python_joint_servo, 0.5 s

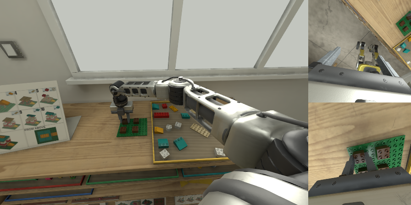R joints 82 20 -93 58 -93 81 -112, 569 -141 28, 0 1 -100, -49 -87 0, 31. L joints -12 141 44 101 144 -97 41, 338 221 397, 0 0 -100, 0 -100 0, 110. Torso joints 389. Base. Head -33 35. Camera 114 -48 459, 69 -45 -57, -54 -84 0
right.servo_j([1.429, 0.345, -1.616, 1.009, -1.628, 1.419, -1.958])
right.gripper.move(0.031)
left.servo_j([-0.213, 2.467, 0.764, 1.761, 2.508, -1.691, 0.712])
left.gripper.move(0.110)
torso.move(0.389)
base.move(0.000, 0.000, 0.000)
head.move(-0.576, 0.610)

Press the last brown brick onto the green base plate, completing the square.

right.servo_j([1.425, 0.343, -1.618, 1.005, -1.630, 1.414, -1.959])
right.gripper.move(0.043)
left.servo_j([-0.212, 2.466, 0.764, 1.762, 2.508, -1.691, 0.712])
